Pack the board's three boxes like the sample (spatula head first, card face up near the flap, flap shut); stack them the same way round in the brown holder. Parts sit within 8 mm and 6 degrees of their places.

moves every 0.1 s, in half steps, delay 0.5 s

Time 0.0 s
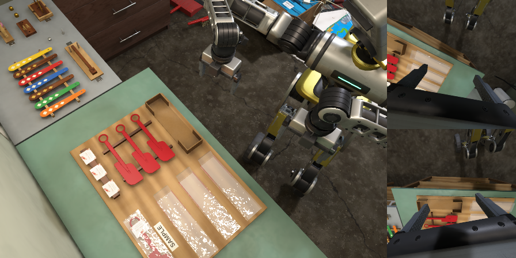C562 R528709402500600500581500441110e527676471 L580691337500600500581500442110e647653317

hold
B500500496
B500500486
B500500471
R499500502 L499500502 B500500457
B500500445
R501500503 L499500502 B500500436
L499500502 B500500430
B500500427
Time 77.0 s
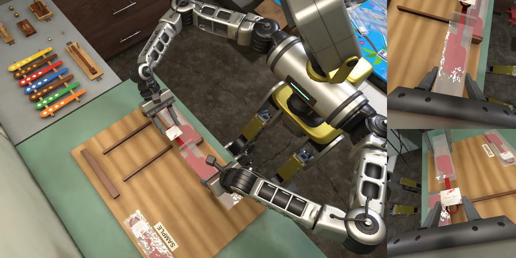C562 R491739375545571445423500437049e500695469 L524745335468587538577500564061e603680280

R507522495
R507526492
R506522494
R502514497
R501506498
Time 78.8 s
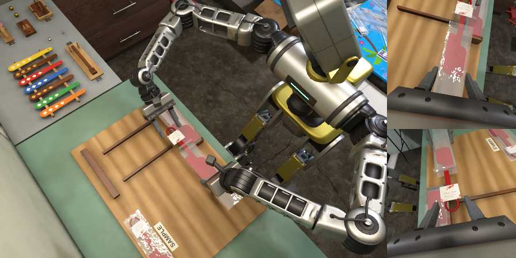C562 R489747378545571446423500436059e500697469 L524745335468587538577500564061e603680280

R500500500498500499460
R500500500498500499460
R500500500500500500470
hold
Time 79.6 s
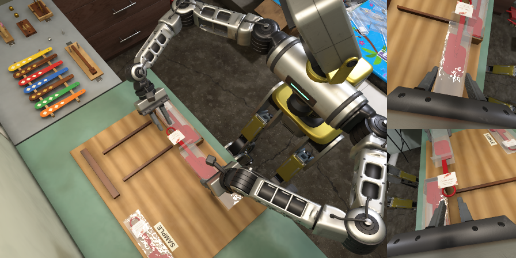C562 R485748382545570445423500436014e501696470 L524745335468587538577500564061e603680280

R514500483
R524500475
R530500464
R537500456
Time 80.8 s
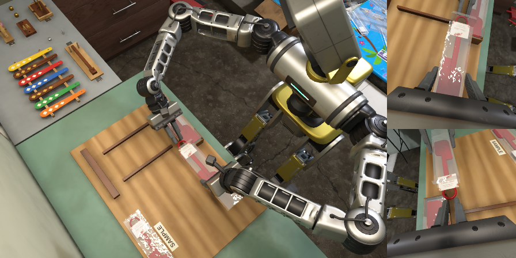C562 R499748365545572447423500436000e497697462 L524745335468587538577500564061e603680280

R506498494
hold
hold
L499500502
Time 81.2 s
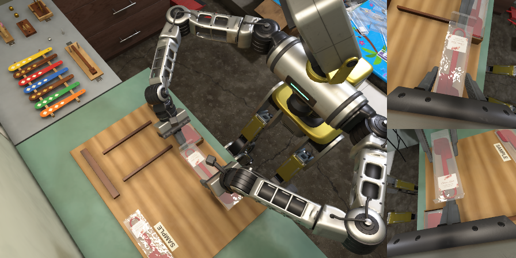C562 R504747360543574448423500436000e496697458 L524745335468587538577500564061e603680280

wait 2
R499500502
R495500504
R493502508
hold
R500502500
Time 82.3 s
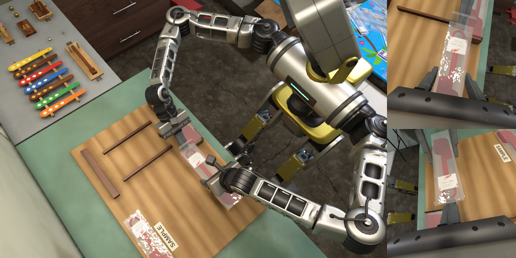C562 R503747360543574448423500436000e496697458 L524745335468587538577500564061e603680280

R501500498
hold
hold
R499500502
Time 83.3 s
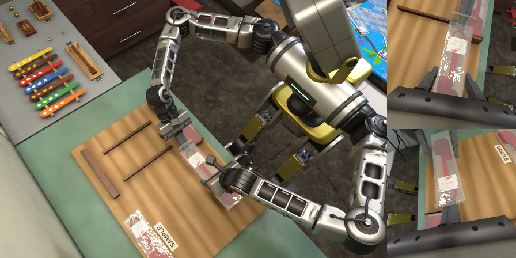C562 R504747360543574448423500436000e496697458 L524745335468587538577500564061e603680280

R505500496e499494495
R504498498e499494495
Re499496497
hold
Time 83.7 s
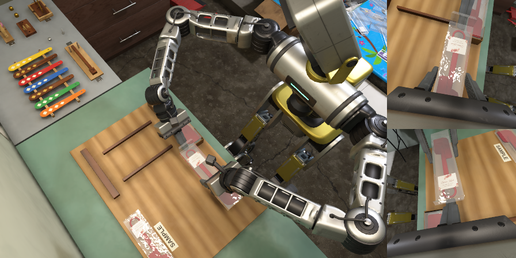C562 R504747359543574448423500436000e496697458 L524745335468587538577500564061e603680280

hold
R489498515503500502500 L499500502502500501505
R476494530509500505500
R472480532514500512500
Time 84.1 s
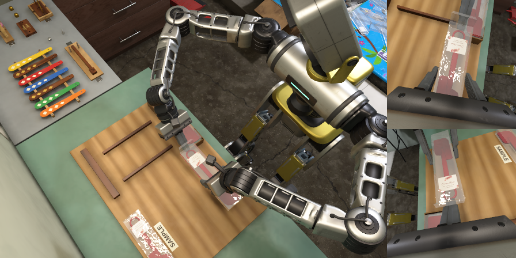C562 R504747359543574448423500436000e496696457 L524745335468587538577500564061e603680280

R479464525521500519500
R494452510525500521500
R507450492526500519500
R523462472524500518500
R533480459519500515500
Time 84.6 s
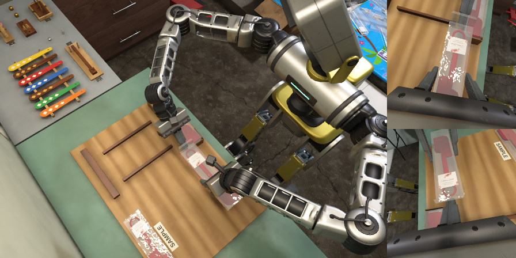C562 R501746363541577451423501436000e496694459 L524745335468586539577500564061e603680280

R536502458513500510500e493476440
R528516468506500506500
R510522487
R494524506
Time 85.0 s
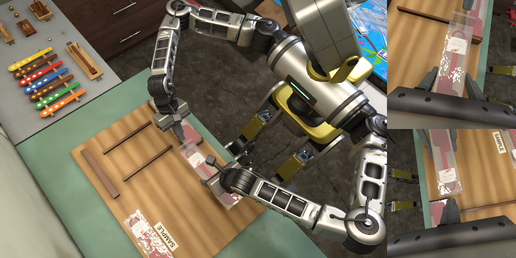C562 R502735362527591468423500436000e494685452 L524745335468586539577500564061e603680280

R483518522 L500500500
R476510530
R476510530503500502500
R479514525507500504500
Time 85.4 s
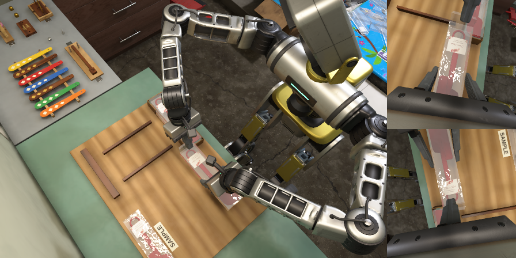C562 R507737356522594474423500436000e493683442 L524745335468586539577500564061e603681280

R488520514511500509500
R494526506515500513500
R501530498519500515500
R506530494519500515500
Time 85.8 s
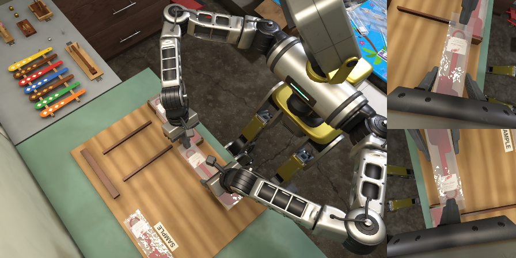C562 R503741361521594474423500436000e493685447 L524745335468586539577500564061e603681280

R507526492514500512500
R508518491508500507500
R509510489505500503500
R512502486
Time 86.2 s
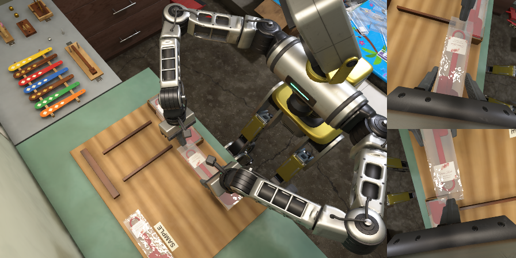C562 R501746363513598484423500436000e493684443 L524745335468587539577500564061e603681280

R518498480
R520496477
R518496480
R513496485
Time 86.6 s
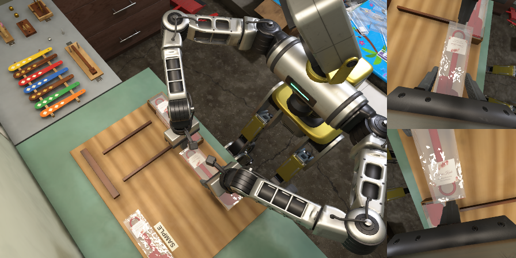C562 R502750361507599492423500436000e493684437 L524745335469587538577500564061e603680280

hold
hold
R507494495493498496500
R499492502
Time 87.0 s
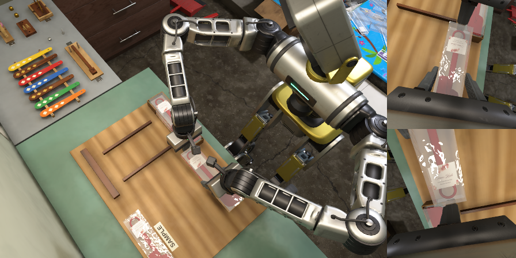C562 R504750359506600494423501437000e493684433 L525745334469587538577500564061e604680280

R484488516492498493500
R465486528491500492500
R441484538489500491500e503498562 L496502507
R425484538485500489500 L493500512
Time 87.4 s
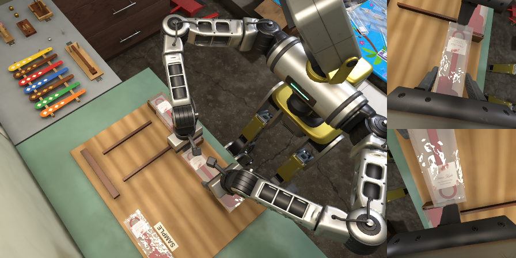C562 R504750360506600493423500437000e493684434 L525745334469587538577500564061e604680280

R413482535485500487500 L482502531
R406484536485500487528 L473502551
R404482535485500487500 L462502573
R404482535485500487500 L454502584
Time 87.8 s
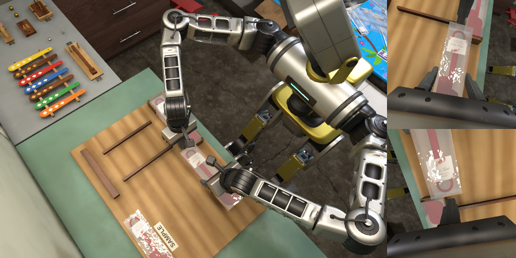C562 R496748365511599487423500436000e493684443 L524745336468586539577500564061e603680280

R403482532484500488500 L450504591500502500500e424492560
R406484531484500488500 L451504589
R414484529485500489500 L453502590
R428486525487500490500 L453504590
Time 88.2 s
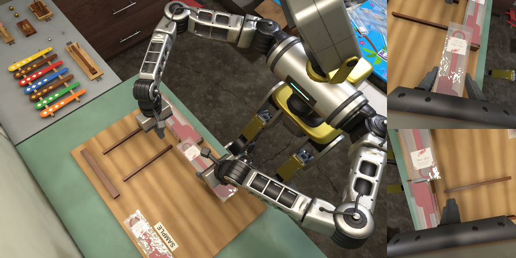C562 R477744373521595476423501436000e494687452 L518746346468587539577500564061e594680285

R451490518491500495500 L453504590501502503500
R473496510497500498500 L451502589
R489498503 L453502586
R496500500500502500500 L460502578500500500500
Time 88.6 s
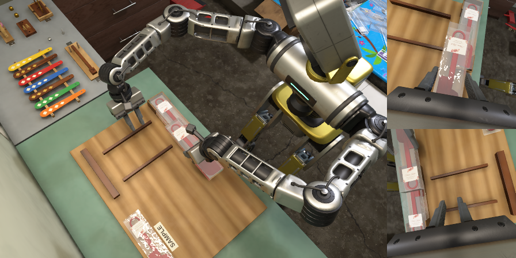C562 R457740380529589465423501436028e493689448 L508747365469587539578500563061e578679299

L469500558
R500500500 L482500536
R500500500500500500500 L491502516
hold
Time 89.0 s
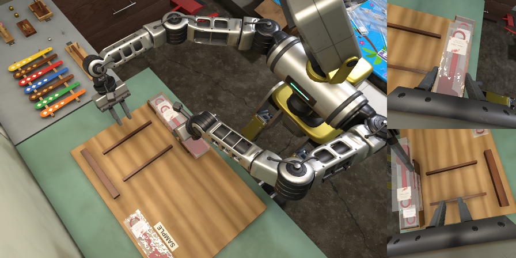C562 R450739382532586462423500436028e493690443 L497747385469586539578500562061e566683316

hold
hold
L500502500500502500508
L500506500
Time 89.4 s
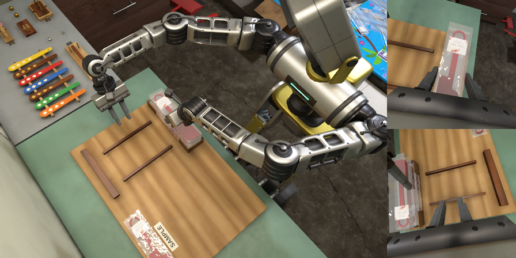C562 R450739382532586461423500436028e493690443 L492748394469586539578500562061e563685325

L500510500
L500512500
L500512500
L500508500
L500504500
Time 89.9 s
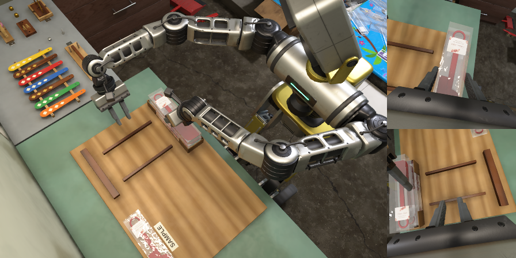C562 R450739382532586461423500436028e493690443 L492748394469586540579500561061e563686325

L500502500500500500514
L500500500
hold
hold
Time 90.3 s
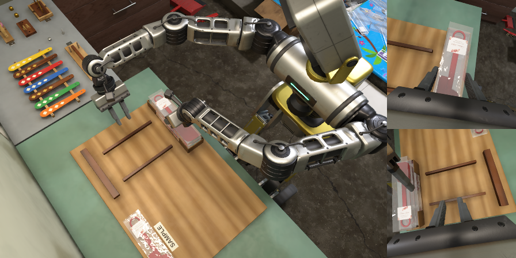C562 R450739382532586461423500436028e493690443 L492751394469586540579500561062e562687326

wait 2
L500492500
L500480500
L504464498
L507450492
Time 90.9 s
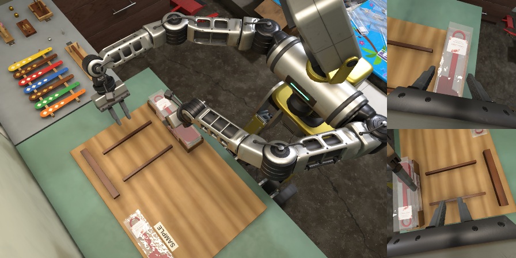C562 R450739382532586461423500436028e493690443 L492751394469586540579500561076e562687326

L511436485
L517428478
L522428474
L520436473
L516452479
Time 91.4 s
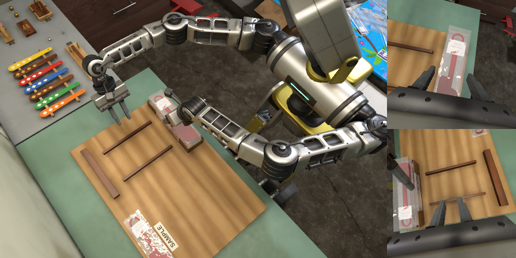C562 R450739382532586461423500436028e493690443 L493745393469586540579500561076e563683324

L511470488
L506486494
hold
L498500499
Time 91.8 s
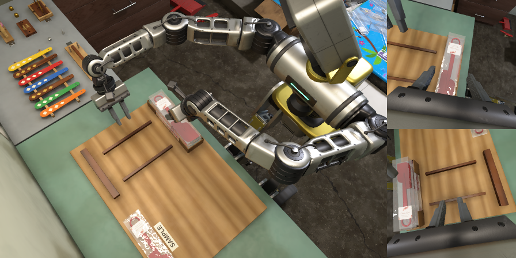C562 R450739382532586461423500436028e493690443 L497729388469586540579500562076e567674317

hold
hold
hold
hold
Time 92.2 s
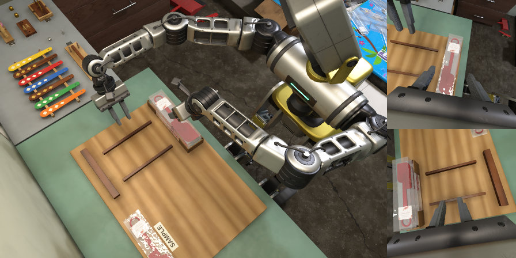C562 R450739382532586461423500436028e493690443 L499724386469586540579500561076e569672316

hold
hold
hold
hold
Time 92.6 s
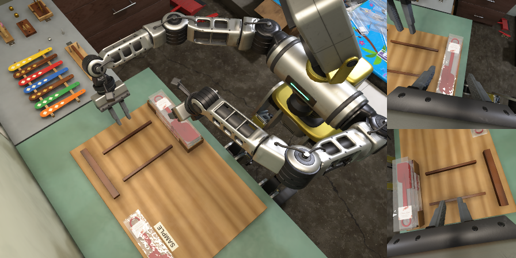C562 R450739382532586461423500436028e493690443 L499724386469586540579500561076e569672316

hold
hold
hold
hold
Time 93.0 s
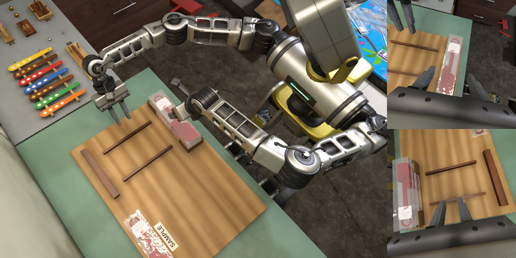C562 R450739382532586461423500436028e493690443 L499724386469586540579500561076e569672316

hold
hold
hold
hold
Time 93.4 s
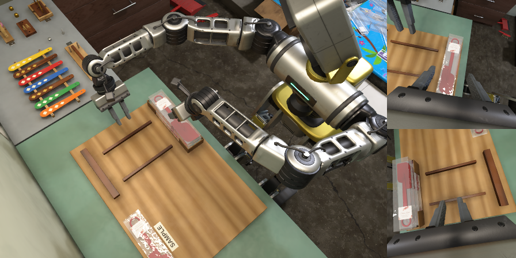C562 R450739382532586461423500436028e493690443 L499724386469586540579500561076e569672316

done
